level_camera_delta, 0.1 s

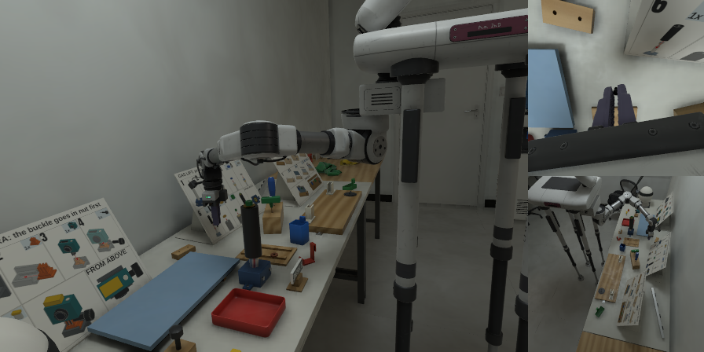R -198 412 1113, 0 100 0, 17 0 98, 7. Base. Camera 517, -2 23 97, 100 7 0

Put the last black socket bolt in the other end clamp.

R501499500500500500493 B459467501
